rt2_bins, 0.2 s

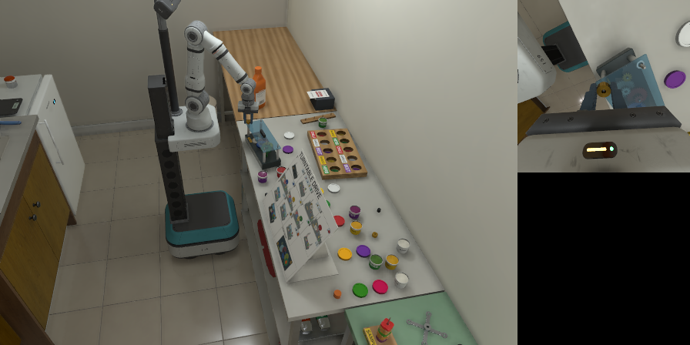R 330 -135 142, 0 0 -100, 96 -28 0, 25. Base. Camera 24 -1991 1462, 14 73 -67, 98 -18 1

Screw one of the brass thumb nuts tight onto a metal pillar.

0 128 128 128 128 129 97 208 128 128 128
